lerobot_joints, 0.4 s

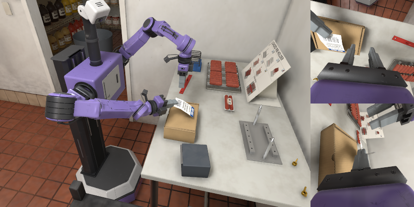R joints 150 50 27 135 -46 24 69, 498 -64 148, 64 74 -19, 28 1 96, 0. L joints 138 14 57 76 -7 -107 85, 511 56 195, 0 0 -100, -6 100 0, 42. Torso joints 653. Base. Camera 642 -905 774, -22 77 -60, 96 28 1
{"right_j1.pos": 150.0, "right_j2.pos": 50.5, "right_j3.pos": 27.2, "right_j4.pos": 135.2, "right_j5.pos": -45.8, "right_j6.pos": 24.0, "right_j7.pos": 68.6, "right_grip.pos": 0, "left_j1.pos": 138.3, "left_j2.pos": 13.6, "left_j3.pos": 57.4, "left_j4.pos": 76.5, "left_j5.pos": -6.8, "left_j6.pos": -107.0, "left_j7.pos": 85.3, "left_grip.pos": 44, "t1.pos": 653.0, "forward.pos": 0.0, "left.pos": 0.0, "turn_left.pos": 0.0}

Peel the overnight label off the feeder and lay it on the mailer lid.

{"right_j1.pos": 143.7, "right_j2.pos": 50.5, "right_j3.pos": 25.7, "right_j4.pos": 136.7, "right_j5.pos": -50.0, "right_j6.pos": 31.1, "right_j7.pos": 63.2, "right_grip.pos": 0, "left_j1.pos": 126.6, "left_j2.pos": -2.5, "left_j3.pos": 56.3, "left_j4.pos": 54.3, "left_j5.pos": -6.6, "left_j6.pos": -106.9, "left_j7.pos": 81.4, "left_grip.pos": 44, "t1.pos": 652.9, "forward.pos": 0.1, "left.pos": 0.0, "turn_left.pos": 0.0}
